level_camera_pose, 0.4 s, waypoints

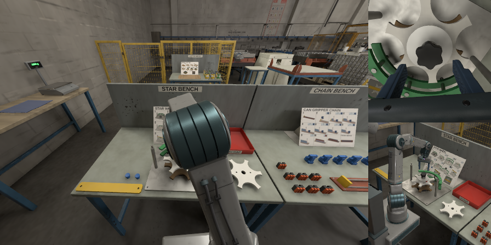R -17 476 495, 0 100 0, -88 0 -47, 68. Base. Camera 688, 0 56 83, 100 0 0
R496619374500600500412500453068 B500500500

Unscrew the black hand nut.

R496634374500600500412500453068
